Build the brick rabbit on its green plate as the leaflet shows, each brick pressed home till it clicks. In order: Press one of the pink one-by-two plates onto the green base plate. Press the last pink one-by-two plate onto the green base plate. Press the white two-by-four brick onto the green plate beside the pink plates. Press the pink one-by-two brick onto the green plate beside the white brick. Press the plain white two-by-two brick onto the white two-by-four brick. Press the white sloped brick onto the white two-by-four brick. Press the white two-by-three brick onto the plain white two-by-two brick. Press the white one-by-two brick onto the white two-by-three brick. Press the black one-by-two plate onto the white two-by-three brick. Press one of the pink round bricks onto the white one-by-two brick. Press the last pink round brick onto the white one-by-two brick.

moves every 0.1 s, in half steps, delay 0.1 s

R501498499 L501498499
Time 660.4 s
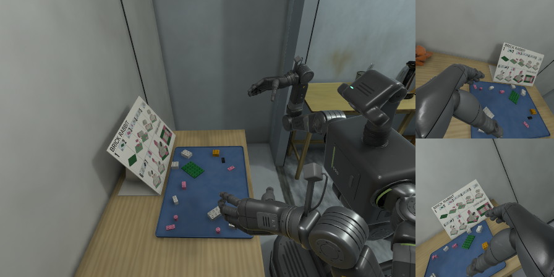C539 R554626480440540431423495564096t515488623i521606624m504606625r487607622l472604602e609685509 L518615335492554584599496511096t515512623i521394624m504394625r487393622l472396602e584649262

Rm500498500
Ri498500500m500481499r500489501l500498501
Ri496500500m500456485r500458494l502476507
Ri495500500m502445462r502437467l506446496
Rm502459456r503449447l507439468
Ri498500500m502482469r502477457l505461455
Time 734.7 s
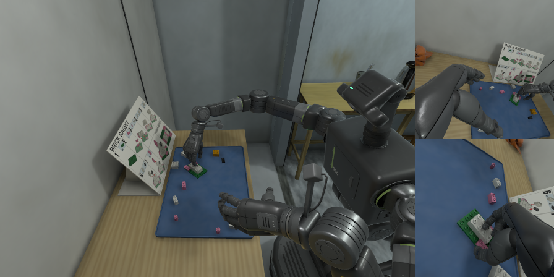C539 R478687442502600505458506410024t515520624i516574626m506543575r490540566l479539559e555640493 L518615335493554584599496511096t515512623i521394624m504394625r487393622l472396602e583649262

R500480492501496504500i499504500
R497482480501490510500t500499500i500499499
R490486462502480518500i500496499
R484490448500474525500
R481496442500470528500
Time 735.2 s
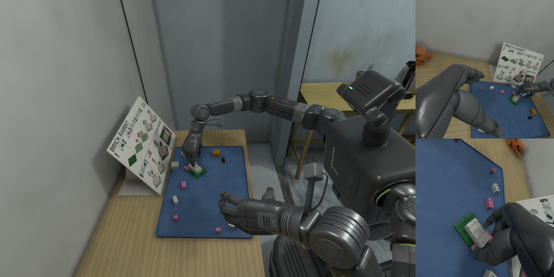C539 R477683438495600507464505407026t515519624i515577626m506543575r490540566l479539559e554639492 L518614335492554584599496511096t515512623i521394624m504394625r487393622l472396602e584648262

R481500442500468528500i500499500e481506476
R480504441502468530500
R480508441500470531500
R481510442500470531500
R481512445500470528500
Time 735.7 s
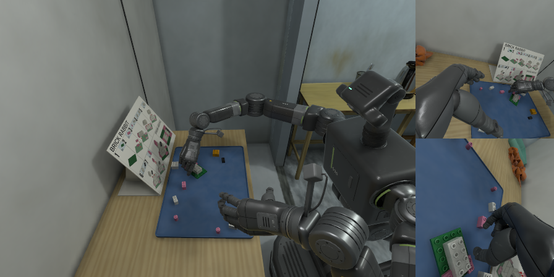C539 R470684421467594502491499400025t515519624i515575625m506543575r490540566l479539559e549643485 L518614335492554584599496511096t515512623i521394624m504394625r487393622l472396602e584649262

R481510445500470528500
R486508455500476523500
R491504472500484517500
R496500487500492508500
hold
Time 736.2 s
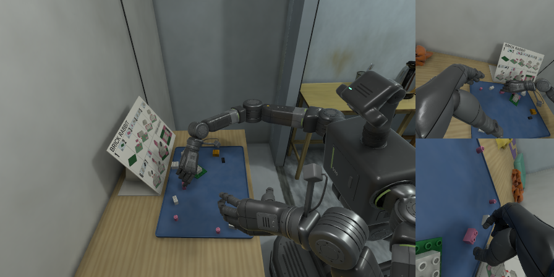C539 R465686410450587494511500401025t515519624i515575625m506543575r490540566l479539559e547647480 L518615335492554584599496511096t515512623i521394624m504394625r487393622l472396602e584649262

hold
R503498500
hold
R501500501
R501508501
R503516503500498500500
R503522503
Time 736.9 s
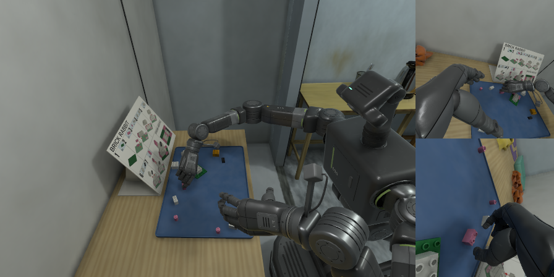C539 R465687410450586494512500401025t515519624i515575625m506543575r490540566l479539559e547648480 L518615335492554584599496511096t515512623i521394624m504394625r487393622l472396602e584649262

R503522503t500502500i500497500e500506497
R501518501t500504500i500495500
R501512501i500495500
R501508501t500504500i500495500
R501504501t500503500i500495500
